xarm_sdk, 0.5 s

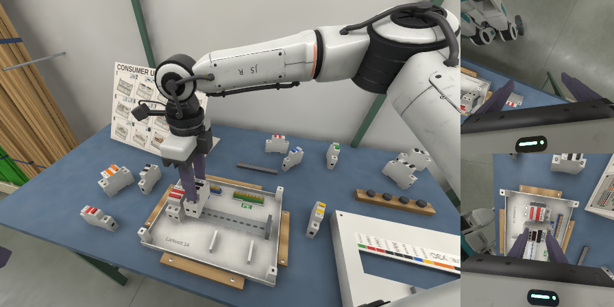R 446 -31 109, -6 3 -100, 84 -54 -7, 44. L 360 354 163, 0 0 -100, 0 100 0, 128. Base. Camera 150 -25 473, 71 -23 -67, -30 -95 0
right.set_servo_cartesian([445.7, -31.4, 108.9, -176.2, 0.5, 57.1])
right.set_gripper_position(295)
left.set_servo_cartesian([359.8, 353.8, 162.7, 179.9, 0.0, -180.0])
left.set_gripper_position(850)
base.move(0.0, 0.0, 0.0)

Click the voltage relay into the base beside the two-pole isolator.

right.set_servo_cartesian([447.6, -21.2, 87.8, -176.2, 0.0, 56.8])
right.set_gripper_position(229)
left.set_servo_cartesian([359.7, 353.7, 163.1, 180.0, 0.0, -180.0])
